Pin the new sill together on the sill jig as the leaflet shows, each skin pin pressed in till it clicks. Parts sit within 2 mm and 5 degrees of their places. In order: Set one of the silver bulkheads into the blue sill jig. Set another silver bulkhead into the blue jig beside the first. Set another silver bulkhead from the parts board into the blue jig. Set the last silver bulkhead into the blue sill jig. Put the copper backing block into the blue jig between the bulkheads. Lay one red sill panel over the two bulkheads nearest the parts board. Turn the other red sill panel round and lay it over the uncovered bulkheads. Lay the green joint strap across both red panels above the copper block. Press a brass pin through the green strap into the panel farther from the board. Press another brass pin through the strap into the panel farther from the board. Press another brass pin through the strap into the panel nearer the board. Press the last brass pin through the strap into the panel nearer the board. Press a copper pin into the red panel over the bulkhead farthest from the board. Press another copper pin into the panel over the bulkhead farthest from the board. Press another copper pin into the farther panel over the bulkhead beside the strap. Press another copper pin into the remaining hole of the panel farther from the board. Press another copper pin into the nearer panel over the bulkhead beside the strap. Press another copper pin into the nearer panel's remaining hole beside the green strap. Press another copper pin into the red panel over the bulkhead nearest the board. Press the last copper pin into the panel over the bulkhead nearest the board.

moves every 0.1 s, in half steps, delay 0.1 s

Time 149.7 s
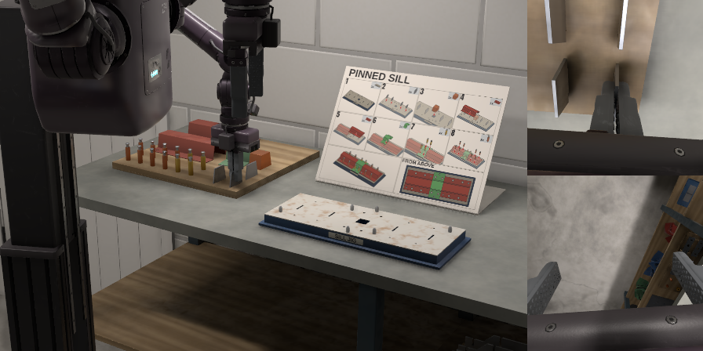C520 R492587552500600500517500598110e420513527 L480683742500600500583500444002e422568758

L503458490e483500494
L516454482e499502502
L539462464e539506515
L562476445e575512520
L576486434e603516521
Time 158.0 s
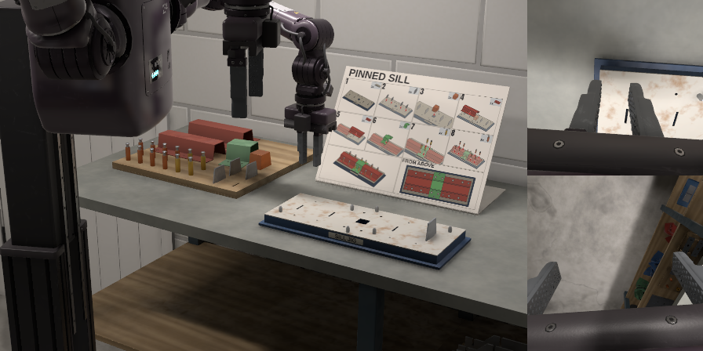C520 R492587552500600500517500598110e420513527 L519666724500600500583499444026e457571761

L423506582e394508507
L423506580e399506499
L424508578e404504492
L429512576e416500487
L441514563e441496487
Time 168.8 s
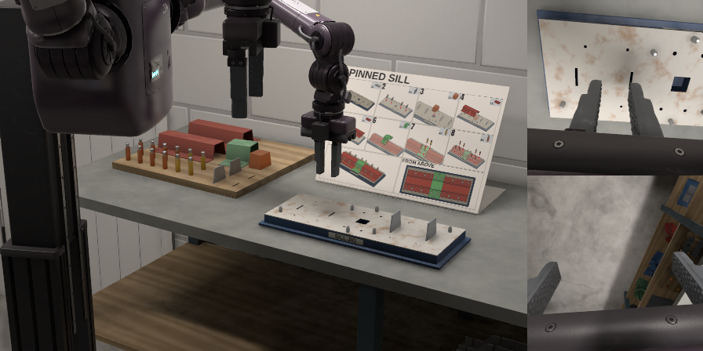C520 R492587552500600500517500598110e420513527 L527664700501600500583500445026e479569754

L418506570
L420506571
L420504571500502500500e379516523
L419504568e377510515
L419506566e381498503
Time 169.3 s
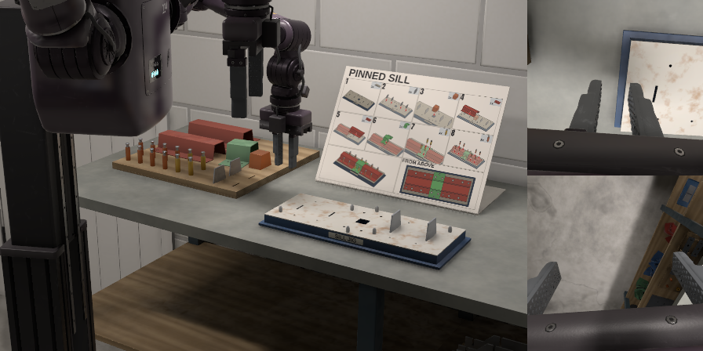C520 R492587552500600500517500598110e420513527 L505666719501600500583499444026e446573762

L418506570e389478493
L420504571e392472483
L421506569e395476474
L424510566e407484469
L427512562e424486469
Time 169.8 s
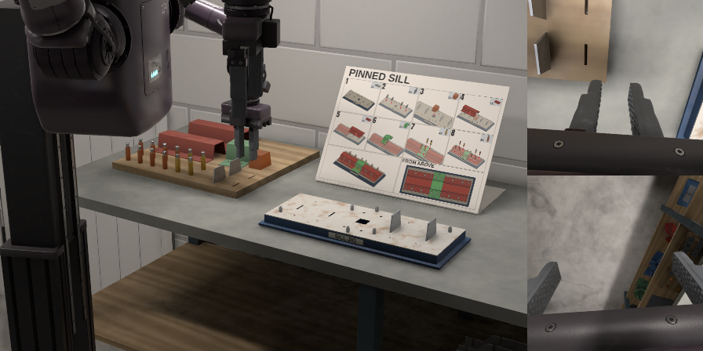C520 R492587552500600500517500598110e420513527 L482668738500600500583500444026e416567756

L441514550e444486473
L455516536e466492481
L471518524
L485516514
L492510506
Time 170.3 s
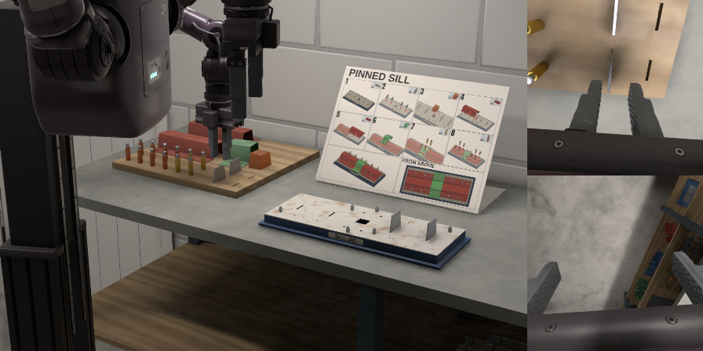C520 R492587552500600500518500598110e420513527 L470673749500600500583499444026e406565751

L496502501
hold
hold
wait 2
L499500497
L499500496
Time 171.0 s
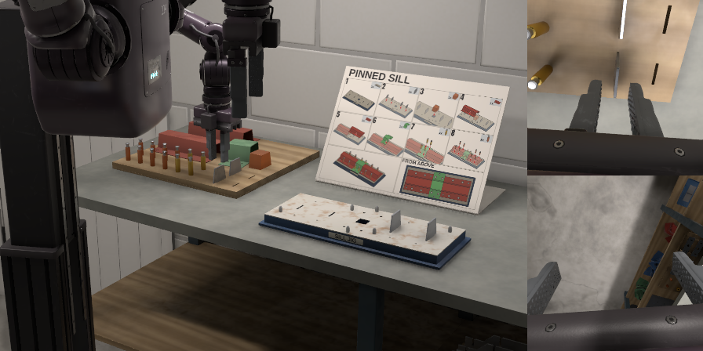C520 R492587552500600500517500598110e420513527 L469673750500600500583500444026e407565751

hold
L499498497
hold
hold
L498512499
L498528499
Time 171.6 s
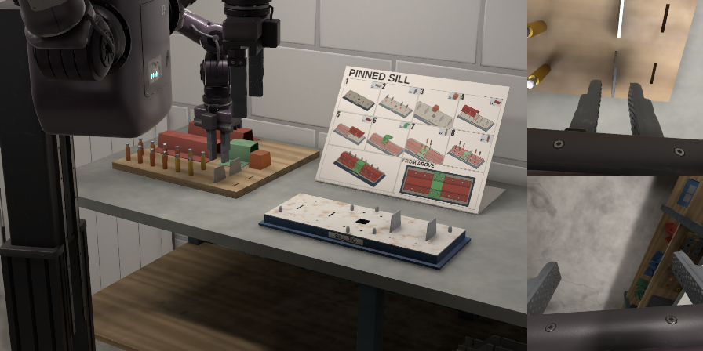C520 R492587552500600500517500598110e420513527 L470674749500600500583500444026e407565752

L498538499
L498540499e517518512
L498530499e512516508
L498516499e508508507
L496506499e502502501
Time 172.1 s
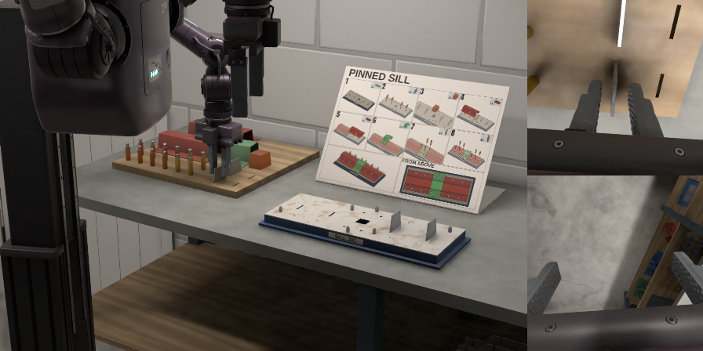C520 R492587552500600500517500598110e420513527 L470683749500600500583500444026e411568754

Le501502503
L498498499
L498498499500500500474
hold
hold
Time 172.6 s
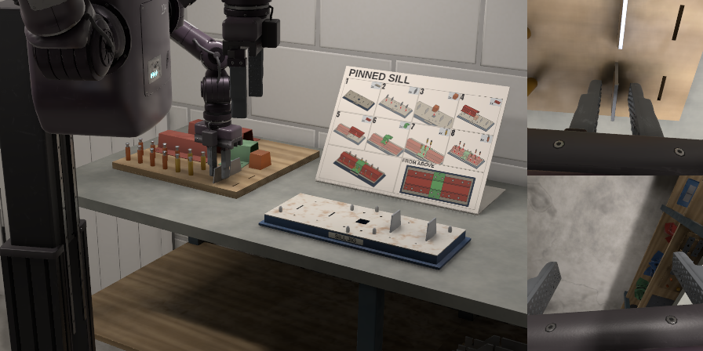C520 R492587552500600500517500598110e420513527 L470684749500600500583500444026e411568754

hold
hold
hold
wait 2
L498484499
L501468498
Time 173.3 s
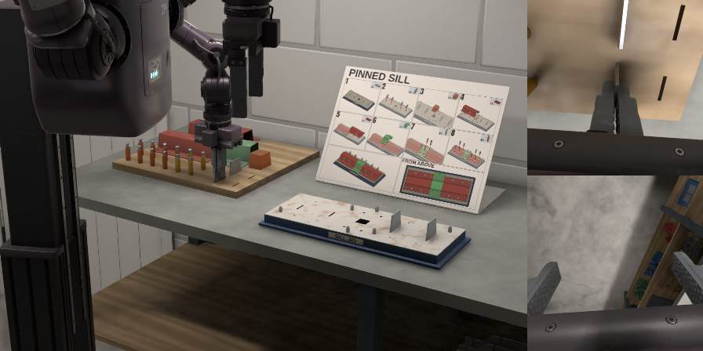C520 R492587552500600500517500598110e420513527 L470683749500600500583500444002e411567754

L506458489
L518454478e498498499
L539462458e525508513
L560476438e558518528
L572486427e585522536
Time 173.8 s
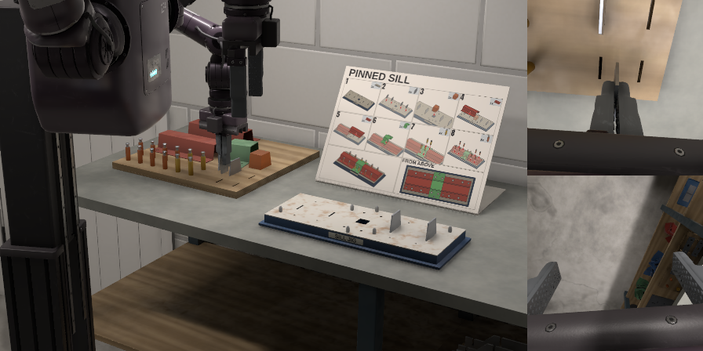C520 R492587552500600500517500598110e420513527 L476673743500600500583500444002e415568756

L577490424e605518532
L576494422e620514525
L577496420e627512516
L575496419498498499500
L576496422
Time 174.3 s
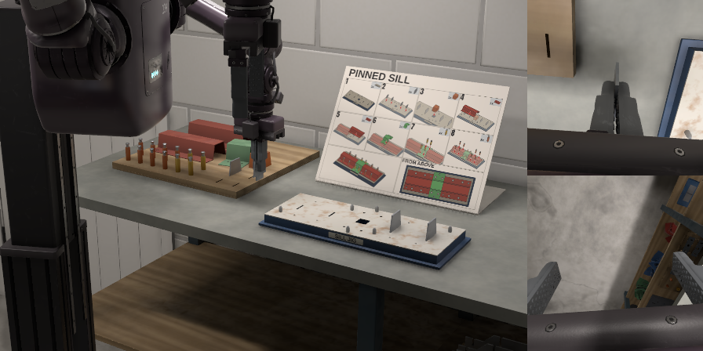C520 R493587552500600500517500598110e420513527 L499672722500600500583500444002e449572762

L576496422500498500500
L577496420
L577498420
L574502423e610496446
L565504431e595494443
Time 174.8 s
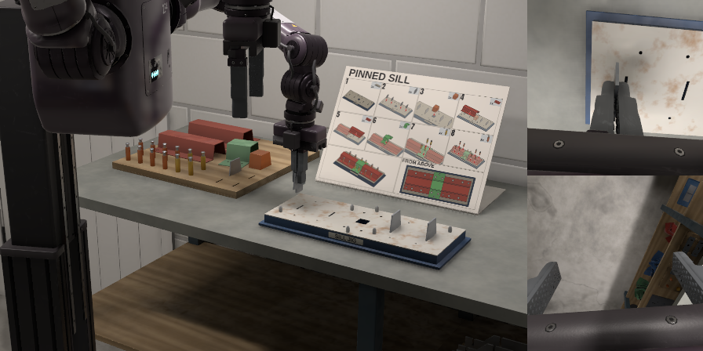C520 R493587552500600500517500598110e420513527 L521672700499600500584500445002e483571752

L555506440
L540510456
L526512473
L513514487
L504512495
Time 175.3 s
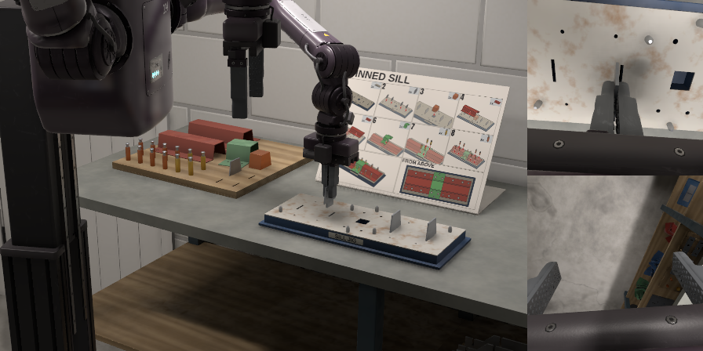C520 R492587552500600500517500598110e420513527 L533675688500600500584500445002e496572742

L501506498
L498502499
hold
hold
L497498501500498500500
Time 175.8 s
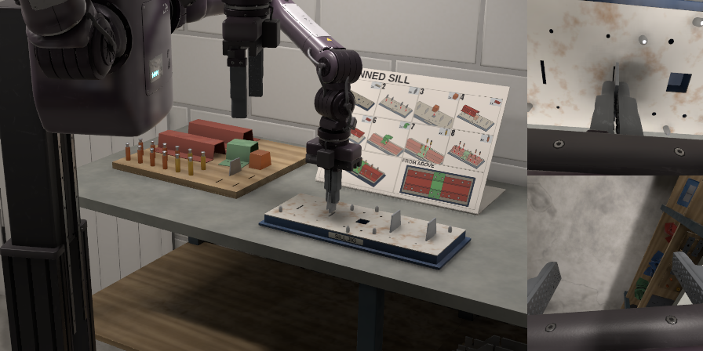C520 R492587552500600500517500598110e420513527 L534676688500600500584500445002e497572742

hold
L498500499
L496502499501500498500
L496506499
L498508499
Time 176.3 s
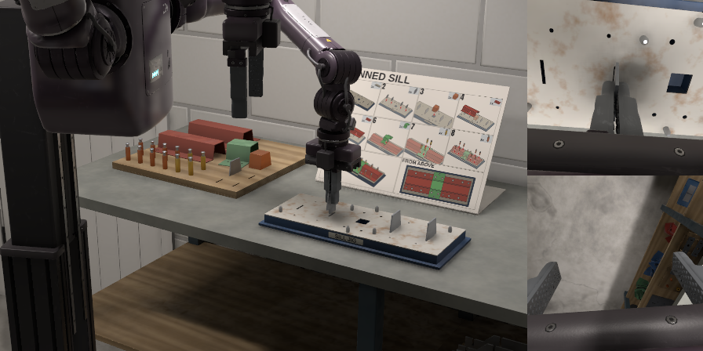C520 R492587552500600500517500598110e420513527 L534677688500600500584500446002e497573741

L498510499
L498512499
L498512499
L498510499
L498508499
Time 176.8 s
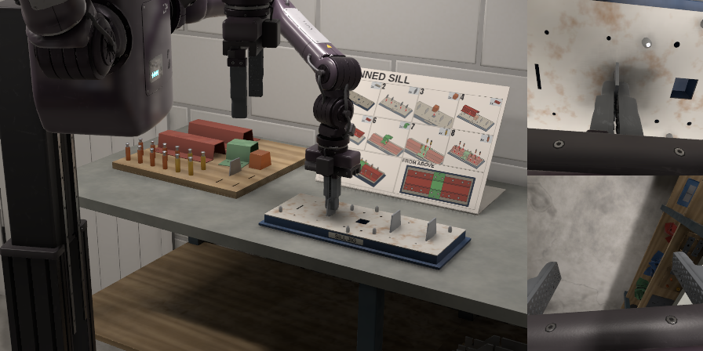C520 R492587552500600500517500598110e420513527 L534681687500600500584500446002e497574741

hold
hold
L498500499500500500524
hold
hold
hold
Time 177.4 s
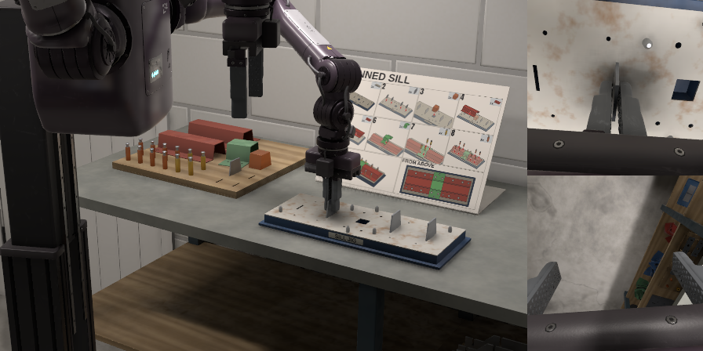C520 R492587552500600500517500598110e420513527 L534681687500600500584500446021e498574740

hold
hold
hold
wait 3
L499498502
hold
